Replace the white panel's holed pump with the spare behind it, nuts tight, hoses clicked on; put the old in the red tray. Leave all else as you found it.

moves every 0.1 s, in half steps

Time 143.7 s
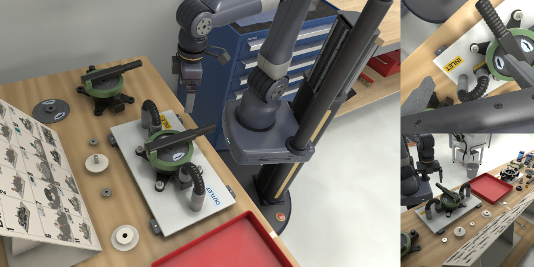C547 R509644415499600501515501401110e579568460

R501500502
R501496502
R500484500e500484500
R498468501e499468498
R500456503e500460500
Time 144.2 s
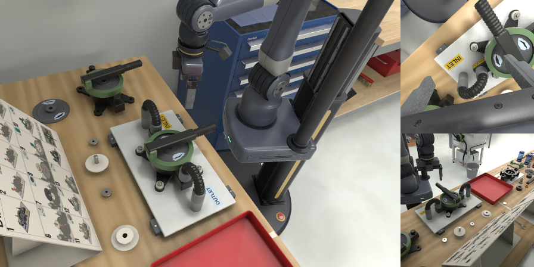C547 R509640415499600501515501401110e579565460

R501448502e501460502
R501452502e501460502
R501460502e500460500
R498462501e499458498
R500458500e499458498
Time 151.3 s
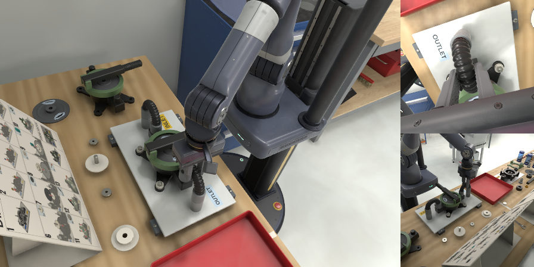C547 R517660359500600500414500450025e552549416

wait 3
R500494503
R500490503
R500484503
R500478503
R500476503
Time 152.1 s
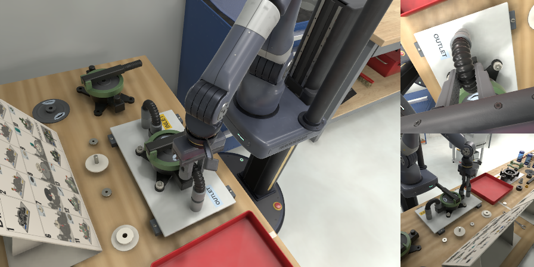C547 R517657360500600500414500450025e553548418

R503470503
R513470507
R529476510
R556490519
R578506527
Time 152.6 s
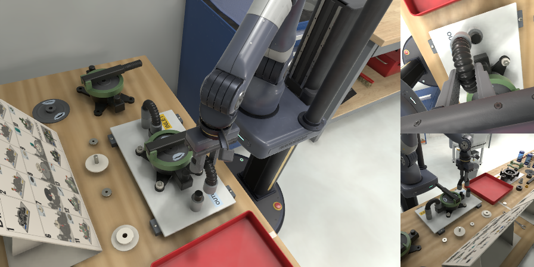C547 R526652362500600500414500450025e558545423

R582522529
R568536525
R545558515
R522572508
R507564505
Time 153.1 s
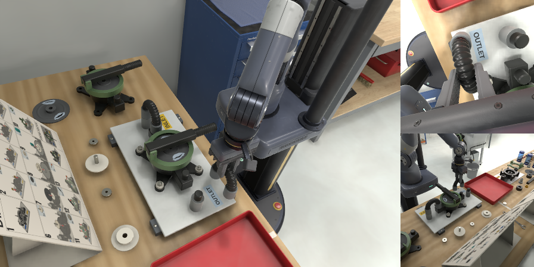C547 R539664366500600500414500450025e562545421

R500540503
R500522503
R500512503
hold
R498502501500500500521
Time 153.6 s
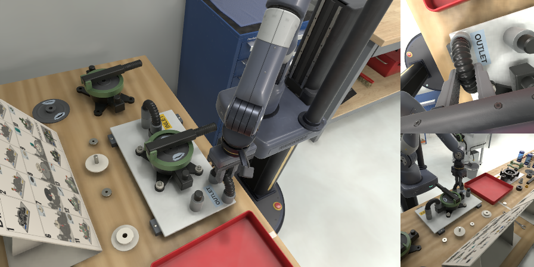C547 R540671366500600500414500450025e560547417

hold
hold
hold
hold
hold
R501482502
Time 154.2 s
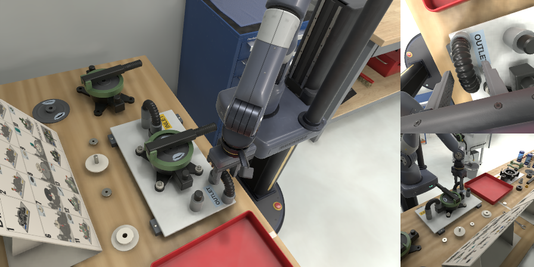C547 R539672366500600500414500450046e560547416

R500462503
R498438504
R492422509
R474436526
R453462543
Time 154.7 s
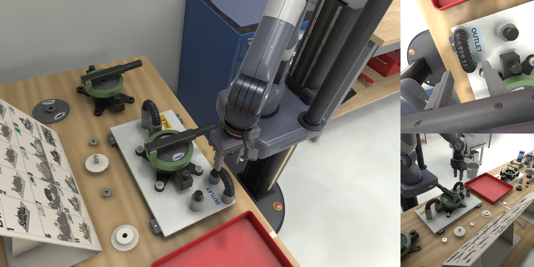C547 R537656369500600500414500450046e564543428

R434478558
R424486569
R419490575
R419490575
R416490575
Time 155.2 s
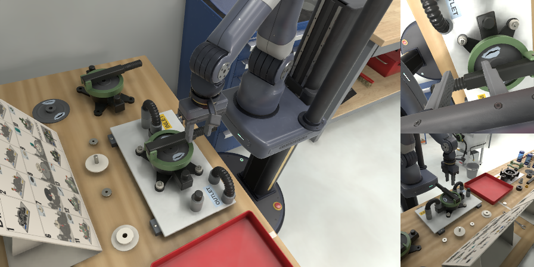C547 R519652385501600500413500450046e561541437

R416490575
R416490575
R418488574500500503500
R420490572
R424492569
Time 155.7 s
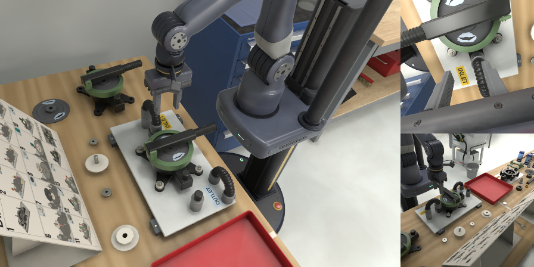C547 R497649405500600499413500450046e556542441

R442494552
R461496534
R481498518
hold
hold
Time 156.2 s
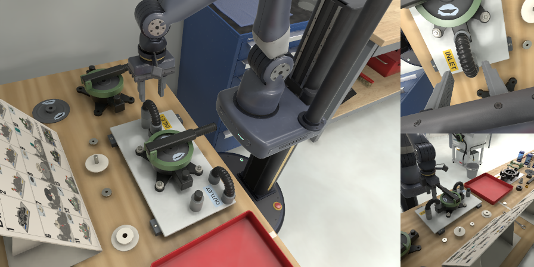C547 R485648415500600500413500450046e551543442

hold
hold
hold
R500500500
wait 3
R500508500
R500520500
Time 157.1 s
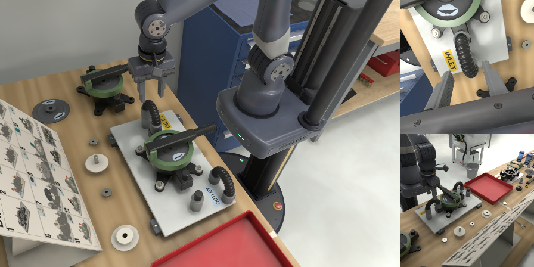C547 R485648415500600500413500450046e551543441

R501536502
R503546503
R500540503
R500526503
R501516502
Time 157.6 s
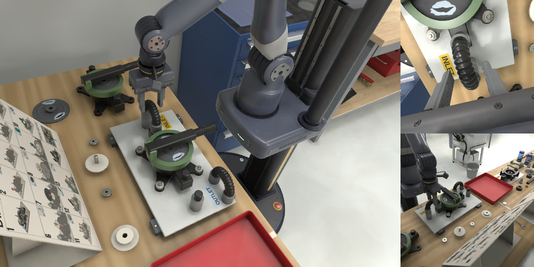C547 R485658415500600500413500450046e545545439

R501510502
R501506502
hold
R500500500
R500500500500500500460
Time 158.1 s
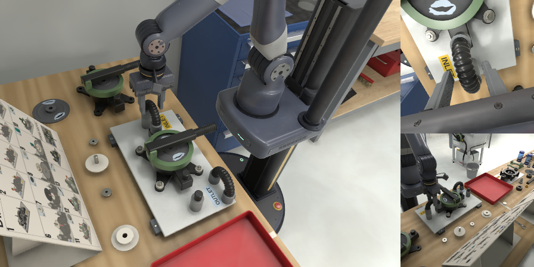C547 R485660415500600500414500450046e544545439

R500500500500500500460
R501500502500500500460
hold
hold
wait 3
R500496500
